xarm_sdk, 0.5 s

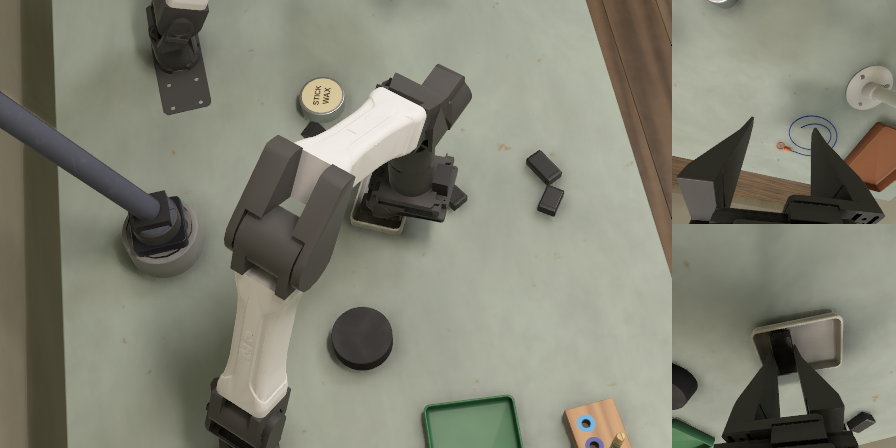R 288 -22 20, 0 -1 -100, 48 88 -1, 24. L 398 294 122, -2 -1 -100, -4 100 -1, 75. Camera 177 -701 1324, 3 45 -89, 97 -21 -7
right.set_servo_cartesian([287.8, -21.9, 19.7, -179.5, 0.3, 151.6])
right.set_gripper_position(271)
left.set_servo_cartesian([398.4, 293.6, 122.1, -179.5, -1.3, -178.0])
left.set_gripper_position(850)

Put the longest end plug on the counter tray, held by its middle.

right.set_servo_cartesian([289.0, -20.7, 17.4, -180.0, 0.4, 151.6])
right.set_gripper_position(417)
